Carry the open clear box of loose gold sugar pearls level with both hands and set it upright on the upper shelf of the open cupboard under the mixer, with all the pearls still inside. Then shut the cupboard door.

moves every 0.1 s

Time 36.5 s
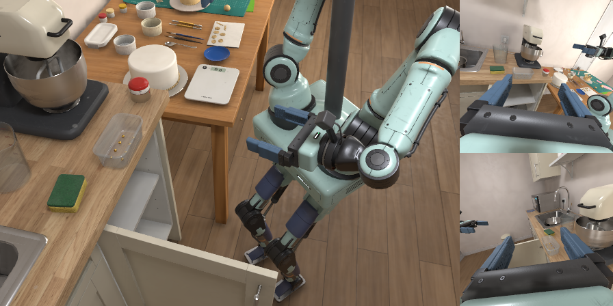C547 R469625503456507410410500544094e562606524 L515639398419514557556493582094e602604423

R500500500500500500460 L500500500500500500460
R494505499502499501460 L498501501500500499460
R483512497505497502462 L494501502501501499460
R471522494509496503500 L489502503502501498471
R461529492512495504500 L484503504503502497500
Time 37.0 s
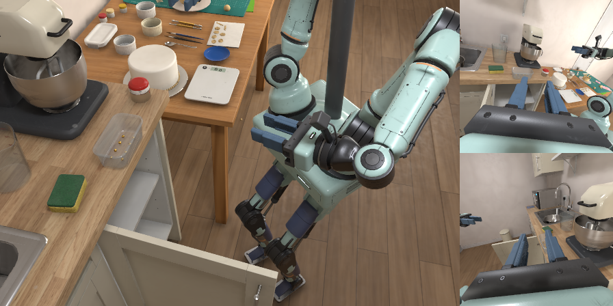C547 R463630502459512410409494541036e556605526 L512639399420514558557491582036e601604422

R455534491514494504500 L481504506504502495500
R452536489515494503500 L479504506505502495500
R451538488515495502500 L476505507504501495500
R451539486514497500500 L474506507504501494500
R452540484513499499500 L470507509504501494500
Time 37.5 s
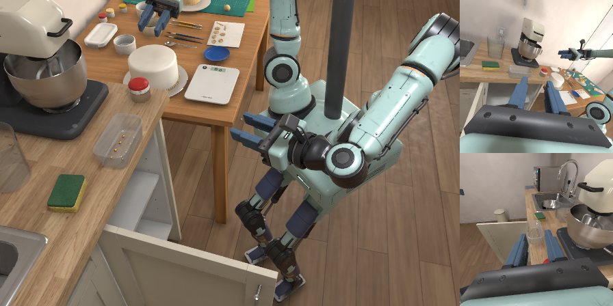C547 R441647497466531411406484530036e532604530 L502642402423517561558481579036e597604417

R452540482513502497500 L467509509505501493500
R454540479512505495500 L461511510504500493500
R457540476510509492500 L457513511503499492500
R464536475507514491500 L454514513502497491500
R472531475504517491500 L454516512501496491500
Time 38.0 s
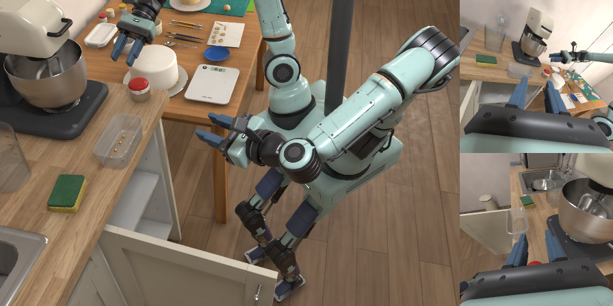C547 R422664486461548421408488538036e515607528 L483647407424523561554470578036e588606408

R481524477502520491500 L457516511500496492500
R488519478500520491500 L460515510499496493500
R493514480499521492500 L463514509498496494500
R497511482498521493500 L465514509498496494500
R500508483498521494500 L467514508497496494500
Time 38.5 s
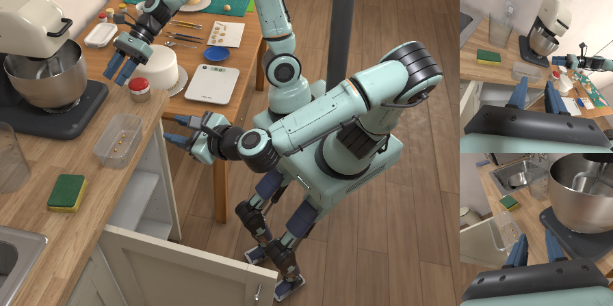C547 R417672477445554436424499565036e515606527 L466654412424532557546466582036e578609401

R503506484498521495500 L468514507497496495500
R504505484498521496500 L469513507496496495500
R506504486497521496500 L471513507496495495500
R508505489498519496500e504500506 L475511506496496496500
R507504492499515496500e499503512 L480509505496497497500
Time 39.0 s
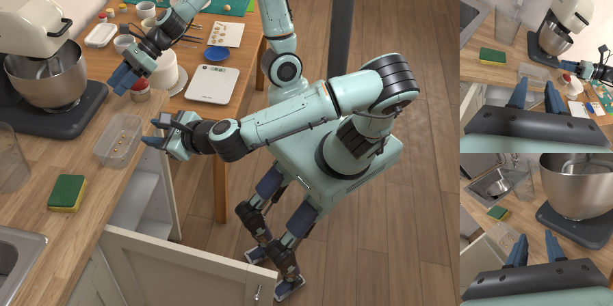C547 R420674471431556453448507585036e518605528 L453660415424541550539468586036e569612397

R506503493499512497500 L484507503497498498500
R503500493498511499500 L486506503497498498500
R505500492498513500500 L484508503497497497500
R508500490498516499500 L480510504496497496500
R511500489497519498500 L476513506495496496500
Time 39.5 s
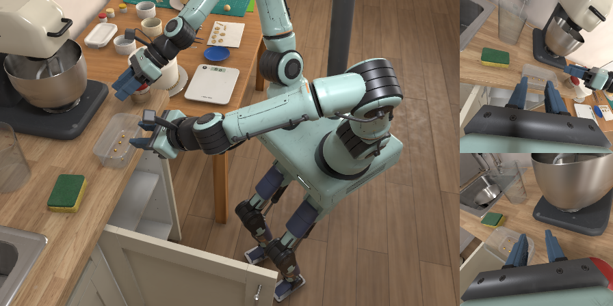C547 R423675467425557467467510594036e517607531 L445663417424547545534470589036e562614397

R512500489497521497500 L474513506494496496500
R513500489498521498500 L474513506493496496500
R514500489498521498500 L475513505493496495500
R514500491498520499500 L476513505493496495500
R513499492498519499500 L478512505494497496500
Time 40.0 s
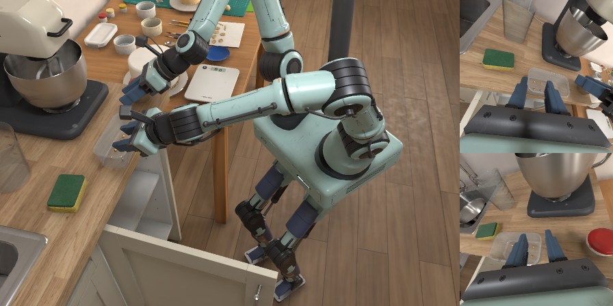C547 R429675462419558490498514599036e512607525 L433669419425557535527478594036e551617400

R512498493499516499500 L481510504494497497500
R511498493499514499500 L484509503495497497500
R510499494499513499500 L486508503496497497500
R509499495499512499500 L487508503496498497500
R507499496500508500500 L490506502
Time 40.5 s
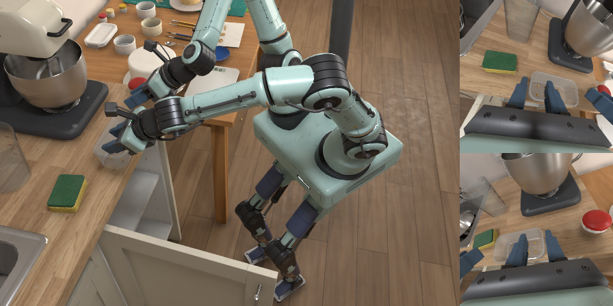C547 R433674459420560507520516597036e507607519 L426673421427562528522483596036e543618406

R504499498500504500500
hold
hold
hold
R499502500 L499501500
R495509502500500499500 L496509502499500500500
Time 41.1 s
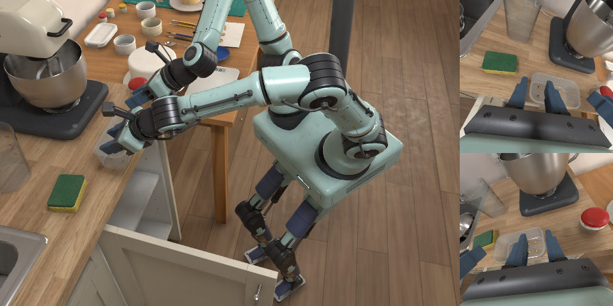C547 R434674459420559508522516596036e507607517 L425674421427563527522484596036e541619407

R491518503500500498500 L492518505499500499500
R487526504 L488527507
R485529503499500498500 L486530507
R486528502 L486529506
R487525501 L488525505
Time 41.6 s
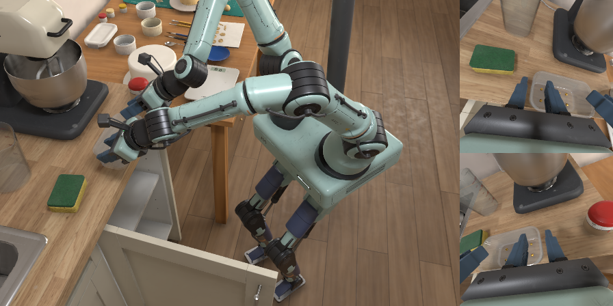C547 R428685461422562508522516596036e502609514 L420685424428564527522485596036e534624408

R489521501500500500500 L490521504
R491517501 L492517503
R494511501 L495511501
hold
hold
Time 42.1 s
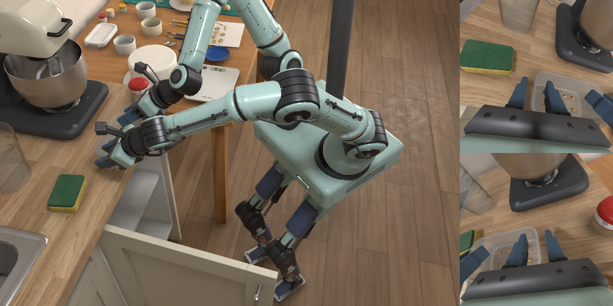C547 R425691461422562508522516596036e498611511 L417691425428564527522484596036e530628408

hold
R500500500500500500496 L500500501500500500496
hold
L500500500500500500496
R500500500500500500496
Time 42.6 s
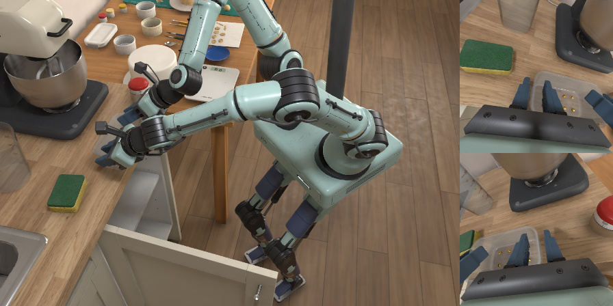C547 R425691461422561508522516596028e498611511 L417691425428564527522485596028e530628408

L500500500500500500496
R500500499500500500496
L500500500500500500496
R501500500500500500496
L500500500500500500496
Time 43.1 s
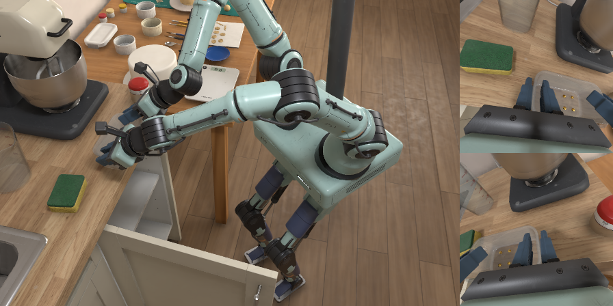C547 R425691461422562508522516596020e498611511 L417691425428564527522484596016e530628408

R500500500500500500496
L500500500500500500496
R500500500500500500496
R500500500 L500500501500501500496
R499500500500500500496 L501500501500501500505
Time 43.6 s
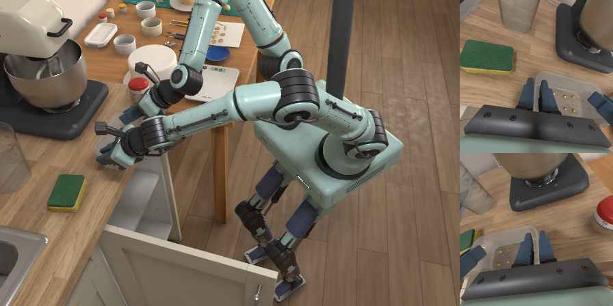C547 R425691461421561508522516596015e498611511 L417691424428564527522485596015e530628408

R499500500500501500505
hold
hold
R500491500 L502491501
R501482500 L503482500
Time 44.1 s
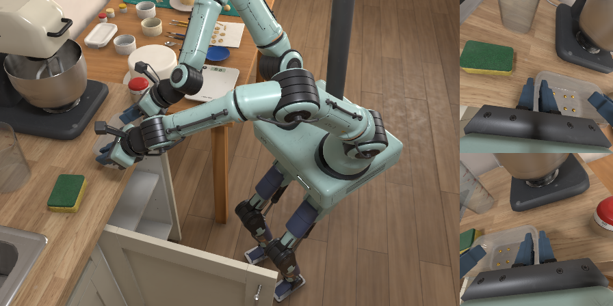C547 R426690461422562508521515597015e499611511 L417690424428564527522485596015e530628408

R505471498 L507472498
R511468495 L513469495
R524475487 L525475487
R536484480 L536484480
R545494473 L545494473
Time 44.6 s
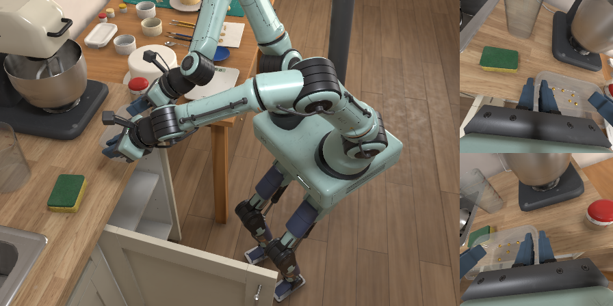C547 R435680456421561507521515597014e504609514 L427679419428563527523485596015e539621407

R548501472 L548501472
R542516475 L542516475
R533531481 L533530481
R519543488 L519543488
R508547494 L508547494
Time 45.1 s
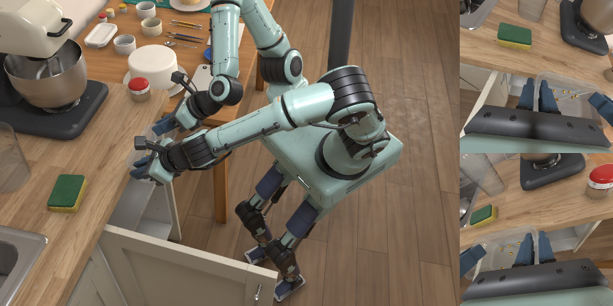C547 R450690446421561508521515597014e500610504 L442690410428564527523485596015e551618397

R501547498499502499505 L502546498
R498543500 L499542500
R498539501 L499537501
R498533501500502500500 L498532501
R498522501 L499521501
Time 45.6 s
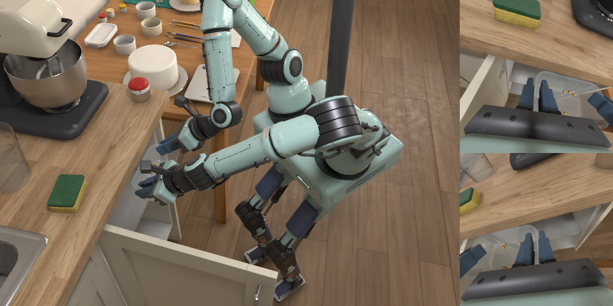C547 R450708446421561508521516596014e493616493 L441708410428564527523485596015e546628388

hold
hold
hold
hold
R499500501 L500500501
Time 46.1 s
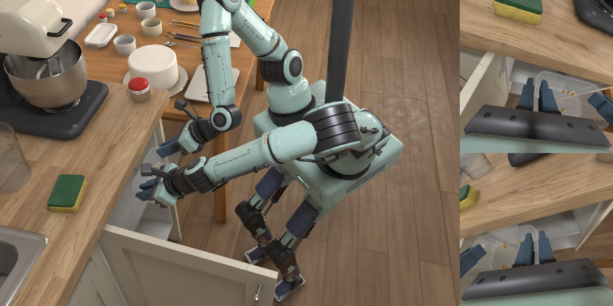C547 R450709446421561508521516596014e492617492 L441709410428564527523485596015e545630386

R500503501 L500503501
R500508501e501510500 L501508502501500500500e501510501
R500515501e502517502 L501515502e501516504
R500521501e504524503 L501521502e502523507
R500523501e503527502 L500523502e501525506
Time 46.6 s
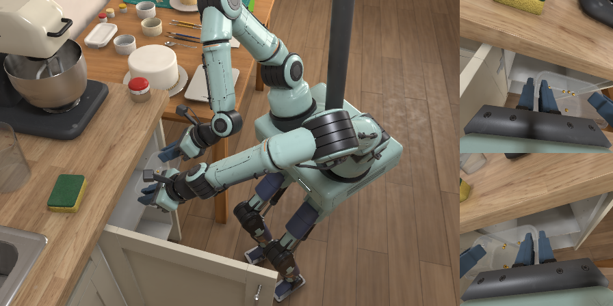C547 R451716447422562508522515596014e492622492 L442716410428564528523484596015e546635387

R499528500e502529498 L499529500500500500500e500529504
R498529500e501529498 L498529500e499528503
R498527500e501527499 L499527500e500526503
R498524500e501526500 L499523500e500524504
R498523500e501525500 L499523500e500524503
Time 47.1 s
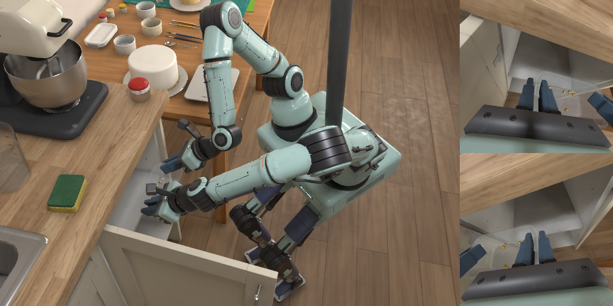C547 R450728446422562508522516596014e493635492 L442728410428564528523484596015e545647389

R498524500e501525499 L499524500e500524502
R498523500e501525500 L499523500e500523503
R498525500e500526499 L500526500e499525502
R498524500e500526500 L499524500e500524502
R498525500e499526499 L499525500e499525501
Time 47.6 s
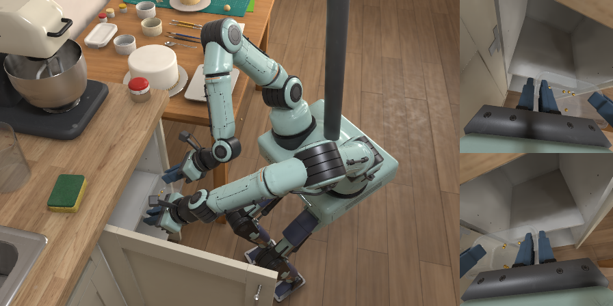C547 R450740446422562508522515596014e493646492 L441740410428564528523484596015e545659390

R498524500500502500500e499526499 L499524500e499524501
R499524500e499526499 L500524500e499524501
R499524500e499526499 L500524500e500524501
R499524500e499526500 L500525501e499525501
R498525501e499527500 L499525501e499525500
